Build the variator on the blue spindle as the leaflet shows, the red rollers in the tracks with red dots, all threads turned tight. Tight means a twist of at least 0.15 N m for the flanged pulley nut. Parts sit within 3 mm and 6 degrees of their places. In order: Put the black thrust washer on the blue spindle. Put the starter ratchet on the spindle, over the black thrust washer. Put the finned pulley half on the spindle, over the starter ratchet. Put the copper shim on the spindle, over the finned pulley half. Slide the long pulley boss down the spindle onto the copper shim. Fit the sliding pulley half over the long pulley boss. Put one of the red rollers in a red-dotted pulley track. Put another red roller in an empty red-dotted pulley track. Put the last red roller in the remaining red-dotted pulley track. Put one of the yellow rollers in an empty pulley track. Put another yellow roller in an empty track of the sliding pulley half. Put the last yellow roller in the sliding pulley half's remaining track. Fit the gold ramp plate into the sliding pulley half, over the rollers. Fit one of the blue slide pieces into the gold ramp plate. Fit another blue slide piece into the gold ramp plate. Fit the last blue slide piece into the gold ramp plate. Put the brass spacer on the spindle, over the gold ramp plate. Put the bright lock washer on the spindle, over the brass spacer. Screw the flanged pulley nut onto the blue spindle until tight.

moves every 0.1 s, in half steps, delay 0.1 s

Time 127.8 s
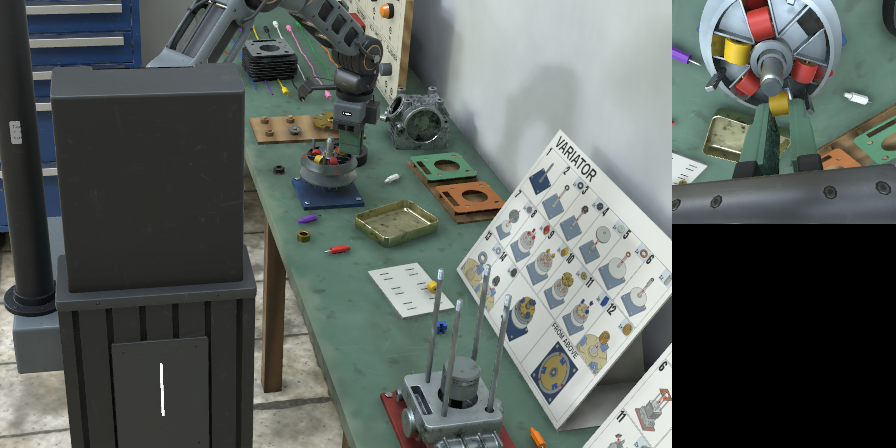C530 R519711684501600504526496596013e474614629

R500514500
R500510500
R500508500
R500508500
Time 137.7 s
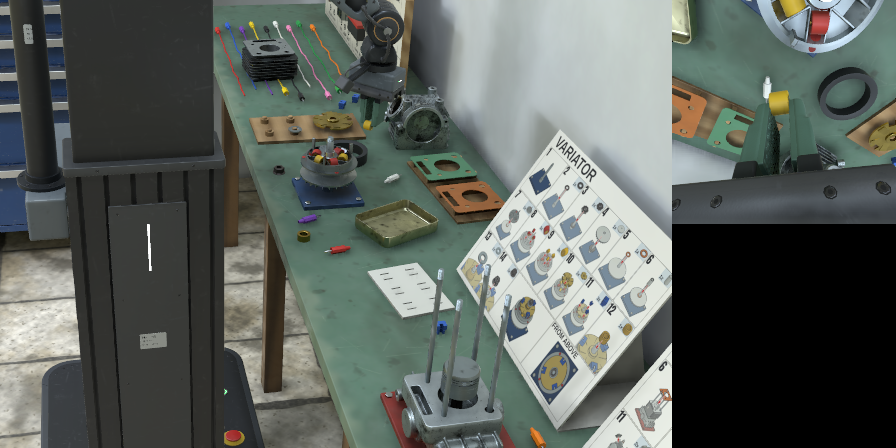C530 R527701698498600501409498542013e460605685

R419496497499438503500
R426508497499442503500
R441516498501448502500
R464522498501460502500
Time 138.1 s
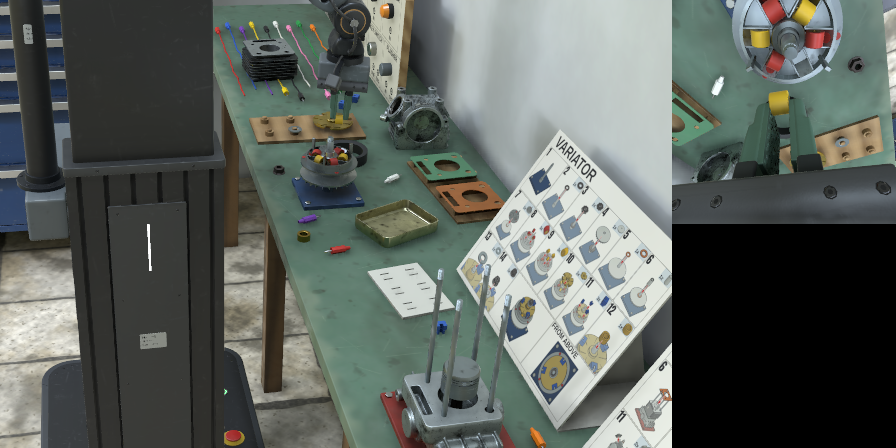C530 R511700697497600499400497497013e448598684

R484522500499472503500
R496514500499486503500
R497506499500496500500
R499500498
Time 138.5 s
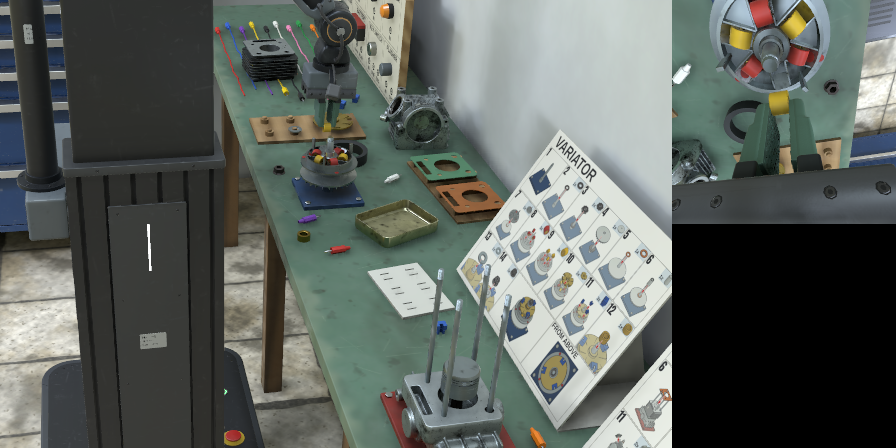C530 R506704697496600499403496474013e447598684

hold
hold
hold
R501512502500498500500
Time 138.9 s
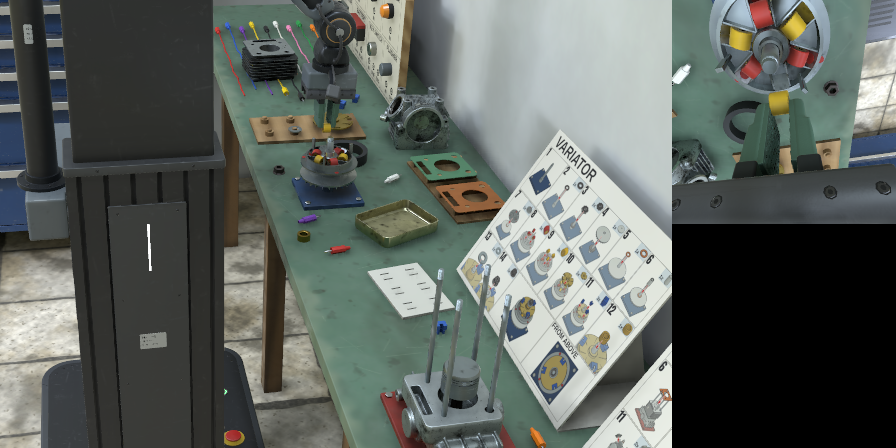C530 R506704697496600499403496474013e447598684

R501524502
R502526499500498500500
R502522499500496500500
R500520500
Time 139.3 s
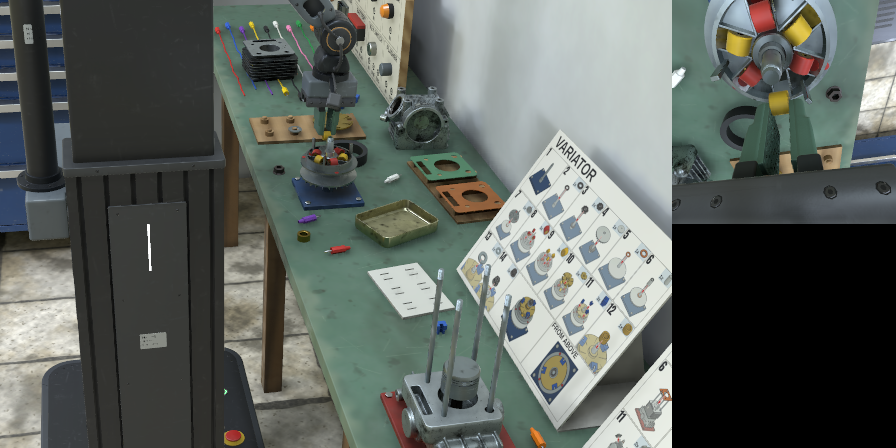C530 R506709697496600499404496473013e450599685

R500518500
R499516498
R499514498
R498512501
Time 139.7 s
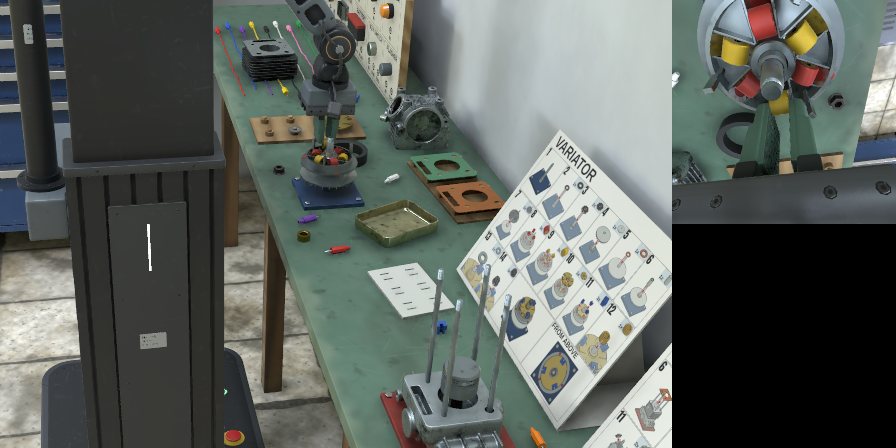C530 R506713697496600499404496472013e453601685

R501510502500502500500
R503510501500506500500
R503508501500510500500
hold
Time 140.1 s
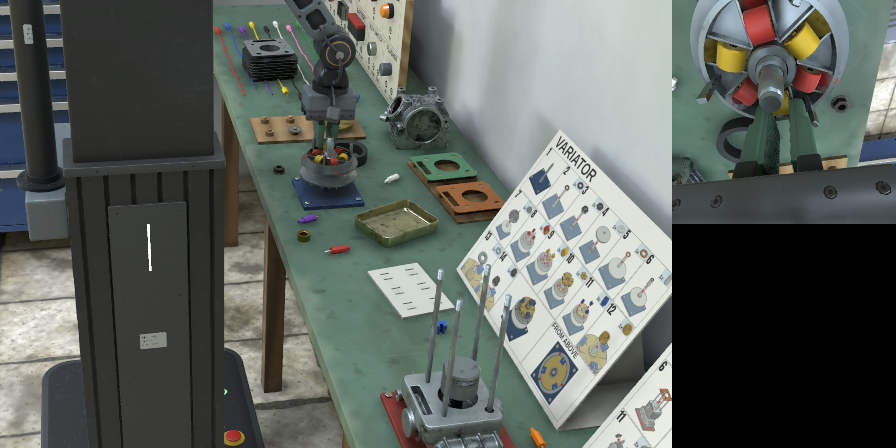C530 R507715697496600499403496475013e455602686

hold
hold
R500500500500500500510
R500500500500500500503
hold
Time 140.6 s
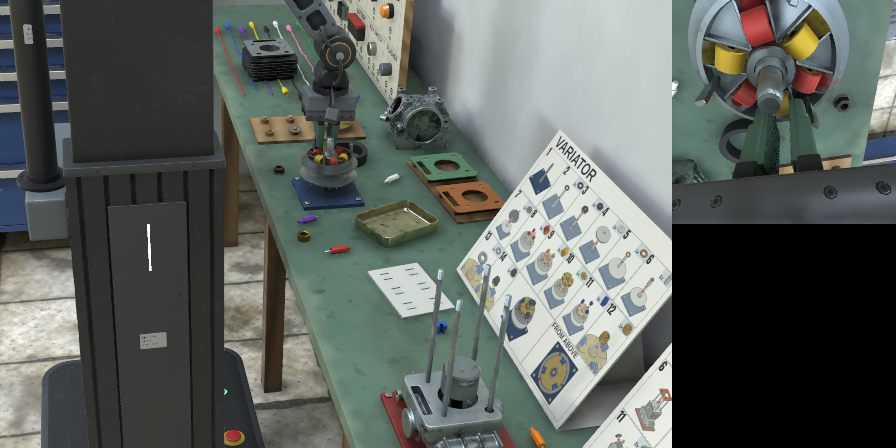C530 R507715697496600499403496477013e455602686

hold
hold
hold
hold
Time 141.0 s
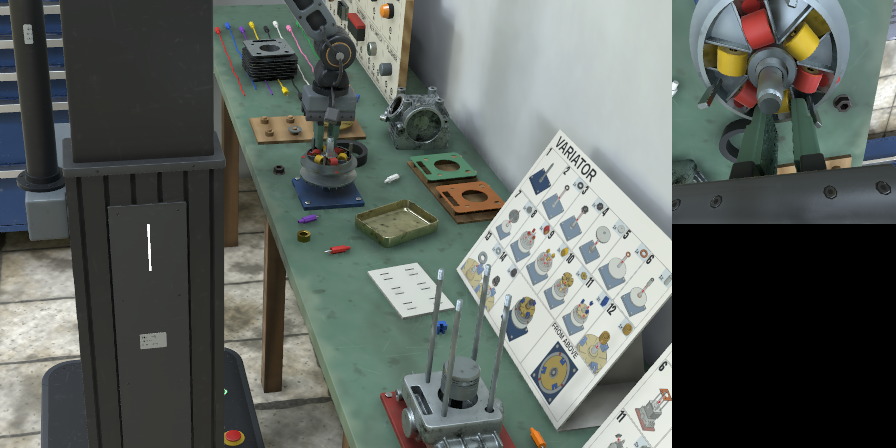C530 R507715697496600499403496477016e455602686

hold
R500482500
R501462502
R502450511
